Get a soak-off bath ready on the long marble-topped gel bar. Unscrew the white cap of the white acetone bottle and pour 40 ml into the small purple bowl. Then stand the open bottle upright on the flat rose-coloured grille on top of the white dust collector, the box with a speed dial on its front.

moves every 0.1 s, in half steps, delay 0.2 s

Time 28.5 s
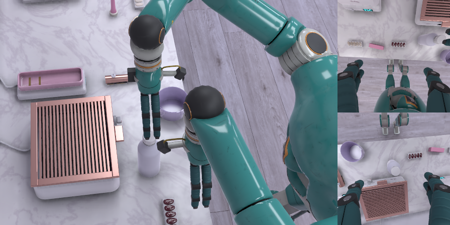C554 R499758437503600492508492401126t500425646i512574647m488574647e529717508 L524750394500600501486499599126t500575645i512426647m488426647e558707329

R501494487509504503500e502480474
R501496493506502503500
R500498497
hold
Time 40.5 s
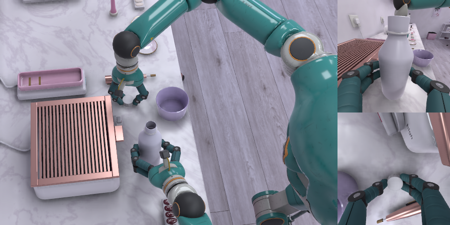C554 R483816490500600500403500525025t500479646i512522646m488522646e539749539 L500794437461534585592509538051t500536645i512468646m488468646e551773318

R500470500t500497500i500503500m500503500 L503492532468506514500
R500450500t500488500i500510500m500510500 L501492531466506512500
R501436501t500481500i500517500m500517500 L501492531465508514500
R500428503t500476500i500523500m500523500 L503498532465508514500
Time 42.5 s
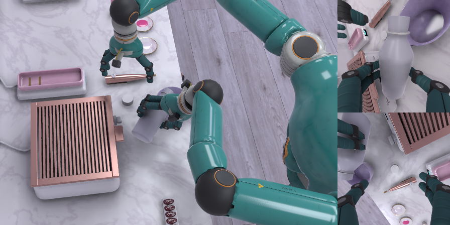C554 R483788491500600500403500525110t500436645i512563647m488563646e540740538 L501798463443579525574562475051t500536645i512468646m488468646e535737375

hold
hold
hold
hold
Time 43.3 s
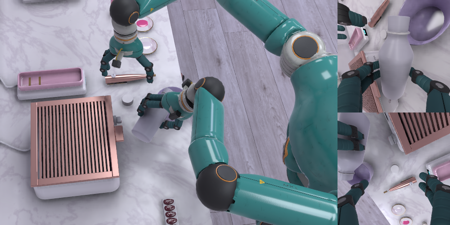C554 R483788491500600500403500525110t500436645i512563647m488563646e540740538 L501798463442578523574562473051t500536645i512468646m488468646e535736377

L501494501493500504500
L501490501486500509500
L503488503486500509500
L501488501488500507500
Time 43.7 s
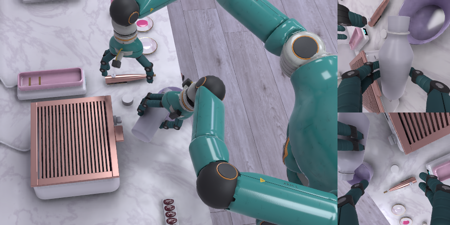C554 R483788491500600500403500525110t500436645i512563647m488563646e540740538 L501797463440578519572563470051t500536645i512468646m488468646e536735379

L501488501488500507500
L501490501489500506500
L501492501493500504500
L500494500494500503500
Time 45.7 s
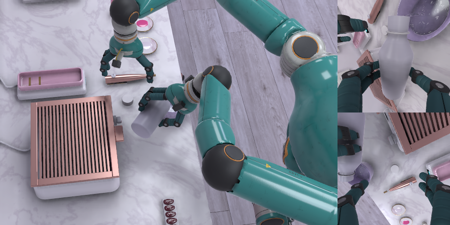C554 R483788491500600500403500525110t500436645i512563647m488563646e540740538 L501794463435575510568564463051t500536645i512468646m488468646e538731385

hold
hold
hold
hold
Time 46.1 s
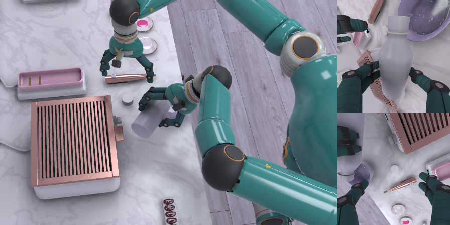C554 R483788491500600500403500525110t500436645i512563647m488563646e540740538 L501794463435575510567564463051t500536645i512468646m488468646e538731385

hold
hold
hold
hold
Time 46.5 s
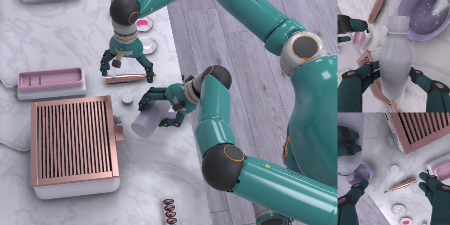C554 R483788491500600500403500525110t500436645i512563647m488563646e540740538 L501794463435575510567564463051t500536645i512468646m488468646e538731385

hold
hold
hold
hold
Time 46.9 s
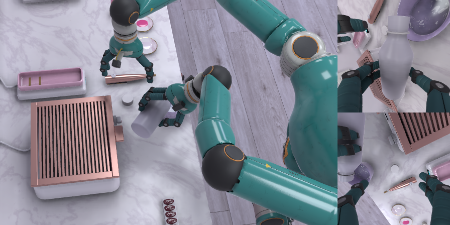C554 R483788491500600500403500525110t500436645i512563647m488563646e540740538 L501794463435575510567564463051t500536645i512468646m488468646e538731385

hold
hold
hold
hold
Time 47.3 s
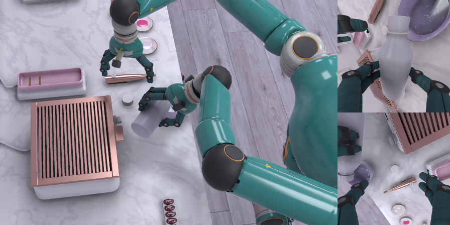C554 R483788491500600500403500525110t500436645i512563647m488563646e540740538 L501794463435575510567564463051t500536645i512468646m488468646e538731385

hold
hold
hold
hold
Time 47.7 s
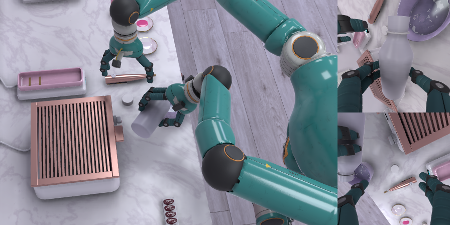C554 R483788491500600500403500525110t500436645i512563647m488563646e540740538 L501794463435575510567564463051t500536645i512468646m488468646e538731385

hold
hold
hold
hold
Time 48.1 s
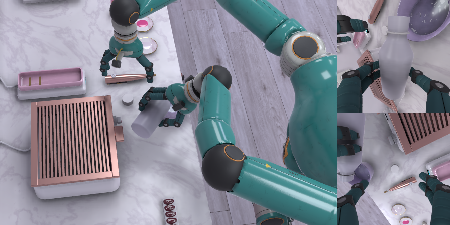C554 R483788491500600500403500525110t500436645i512563647m488563646e540740538 L501794463435575510567564463051t500536645i512468646m488468646e538731385

hold
hold
hold
hold
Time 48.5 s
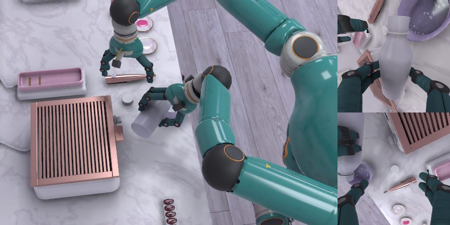C554 R483788491500600500403500525110t500436645i512563647m488563646e540740538 L501794463435575510567564463051t500536645i512468646m488468646e538731385

hold
hold
hold
hold
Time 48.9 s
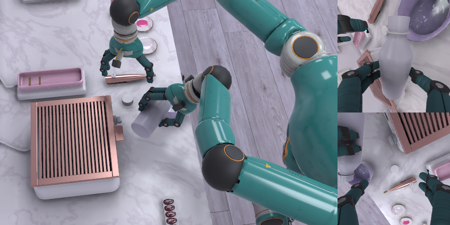C554 R483788491500600500403500525110t500436645i512563647m488563646e540740538 L501794463435575510567564463051t500536645i512468646m488468646e538731385

hold
hold
hold
L503498500
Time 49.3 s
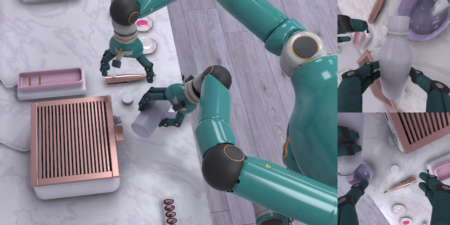C554 R483788491500600500403500525110t500436645i512563647m488563646e540740538 L501794463435575510567564463051t500536645i512468646m488468646e538731385

L503498500499500501500
L500498500
hold
hold
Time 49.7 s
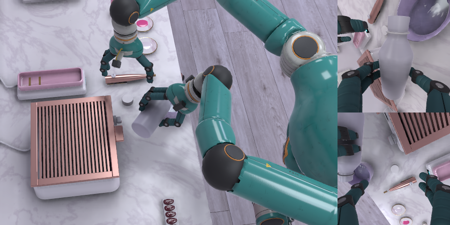C554 R483788491500600500403500525110t500436645i512563647m488563646e540740538 L502794463434575510567564463051t500536645i512468646m488468646e538731385

hold
hold
hold
hold
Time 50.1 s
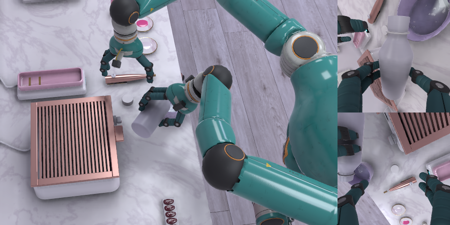C554 R483788491500600500403500525110t500436645i512563647m488563646e540740538 L502794463434575510567564463051t500536645i512468646m488468646e538731385

hold
hold
hold
hold
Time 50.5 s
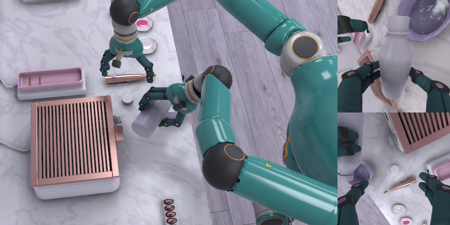C554 R483788491500600500403500525110t500436645i512563647m488563646e540740538 L502794463434575510567564463051t500536645i512468646m488468646e538731385

hold
hold
hold
hold
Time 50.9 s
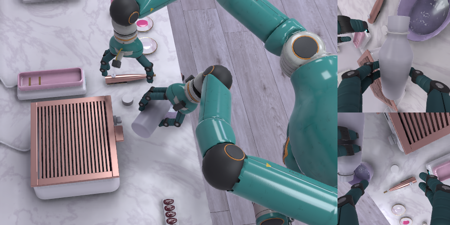C554 R483788491500600500403500525110t500436645i512563647m488563646e540740538 L502794463434575510567564463051t500536645i512468646m488468646e538731385

hold
hold
hold
L500500500501500499500
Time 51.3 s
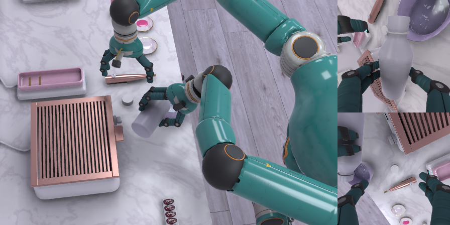C554 R483788491500600500403500525110t500436645i512563647m488563646e540740538 L502794463434575510567564463051t500536645i512468646m488468646e538731385

L499510499512500493500
L498520496524500486500
L500520497525500485500
L499512499519500488500
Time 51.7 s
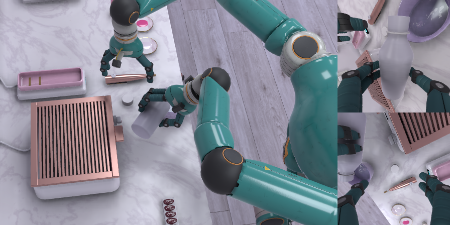C554 R483788491500600500403500525110t500436645i512563647m488563646e540740538 L501796463438577517570563468051t500536645i512468646m488468646e536734381

L500504500511500494500
hold
hold
hold
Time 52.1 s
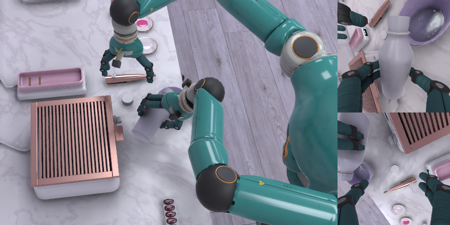C554 R483788491500600500403500525110t500436645i512563647m488563646e540740538 L501798463443578524574562474051t500536645i512468646m488468646e535737376

hold
hold
hold
hold
